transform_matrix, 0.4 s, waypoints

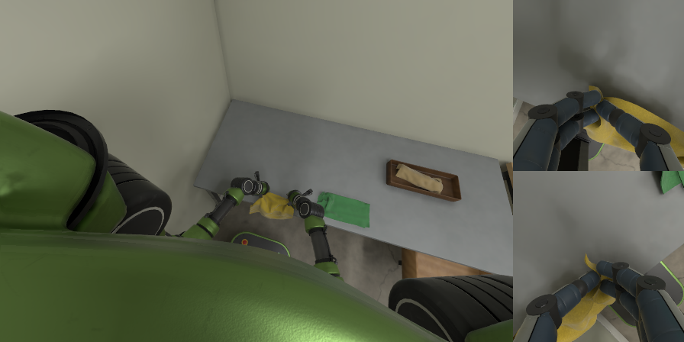R 390 -83 854, 18 0 -98, -61 -79 -11, 0, tips 0 -7 146, 12 6 148, -12 7 147. L 388 90 854, 17 0 -99, 38 -92 7, 0, tips 0 6 145, 12 -6 146, -12 -6 147. Base. Head 18 66. Camera 89 18 1804, 39 13 -91, 30 -95 0
right matrix: 0.774 -0.608 0.176 0.390 -0.618 -0.786 0.001 -0.083 0.138 -0.110 -0.984 0.854; gripper: 0.000; thumb: 0.000 -0.007 0.146; index: 0.012 0.006 0.148; middle: -0.012 0.007 0.147
left matrix: 0.909 0.379 0.172 0.388 0.385 -0.923 -0.002 0.090 0.158 0.068 -0.985 0.854; gripper: 0.000; thumb: 0.000 0.006 0.145; index: 0.012 -0.006 0.146; middle: -0.012 -0.006 0.147
base: 0.000 0.000 0.000
head: 0.310 1.145

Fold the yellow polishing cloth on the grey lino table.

right matrix: 0.773 -0.605 0.191 0.442 -0.617 -0.787 0.006 -0.082 0.147 -0.122 -0.981 0.850; thumb: 0.000 0.003 0.141; index: 0.012 -0.004 0.143; middle: -0.012 0.001 0.144
left matrix: 0.909 0.379 0.172 0.440 0.385 -0.923 -0.001 0.090 0.158 0.067 -0.985 0.850; thumb: 0.000 -0.003 0.141; index: 0.012 -0.001 0.144; middle: -0.012 0.002 0.144
base: 0.001 0.000 0.000
